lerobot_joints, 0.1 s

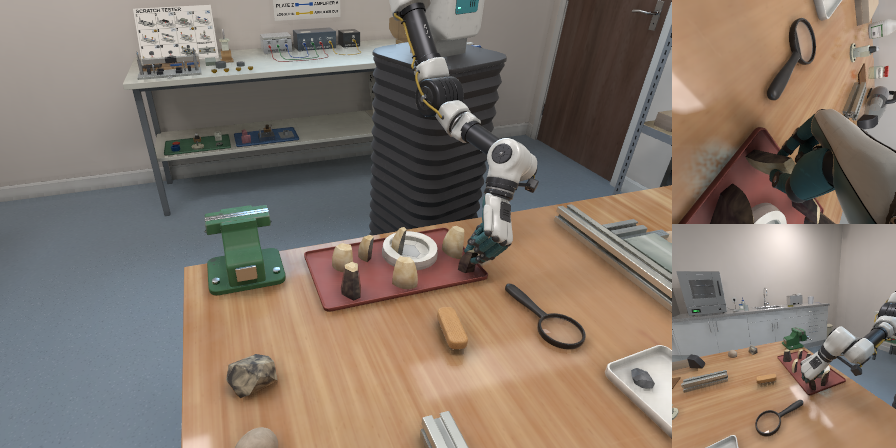R joints 32 4 49 -29 -64 11, 538 -373 53, -35 -42 -84, 93 -28 -25, 5, tips 15 31 124, 16 59 125, 6 44 71, -10 40 63, -21 39 56. Torso joints 430. Base. Camera 1084 -1055 660, -72 44 -54, 52 85 -2
{"j1.pos": 31.8, "j2.pos": 4.1, "j3.pos": 49.0, "j4.pos": -29.4, "j5.pos": -64.5, "j6.pos": 10.8, "grip.pos": 5, "thumb_x.pos": 15.0, "thumb_y.pos": 31.5, "thumb_z.pos": 124.0, "index_x.pos": 15.7, "index_y.pos": 58.9, "index_z.pos": 125.4, "middle_x.pos": 6.2, "middle_y.pos": 44.0, "middle_z.pos": 71.2, "ring_x.pos": -9.5, "ring_y.pos": 40.1, "ring_z.pos": 62.7, "little_x.pos": -20.8, "little_y.pos": 39.4, "little_z.pos": 56.4, "t1.pos": 429.6, "forward.pos": 0.0, "left.pos": 0.0, "turn_left.pos": 0.0}

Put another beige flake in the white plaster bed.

{"j1.pos": 31.2, "j2.pos": 4.2, "j3.pos": 51.5, "j4.pos": -28.9, "j5.pos": -66.1, "j6.pos": 9.8, "grip.pos": 0, "thumb_x.pos": 16.0, "thumb_y.pos": 45.5, "thumb_z.pos": 119.5, "index_x.pos": 17.7, "index_y.pos": 45.5, "index_z.pos": 120.5, "middle_x.pos": 6.2, "middle_y.pos": 43.9, "middle_z.pos": 68.9, "ring_x.pos": -9.5, "ring_y.pos": 40.2, "ring_z.pos": 60.4, "little_x.pos": -20.6, "little_y.pos": 39.8, "little_z.pos": 54.9, "t1.pos": 429.7, "forward.pos": 0.0, "left.pos": 0.1, "turn_left.pos": 0.0}
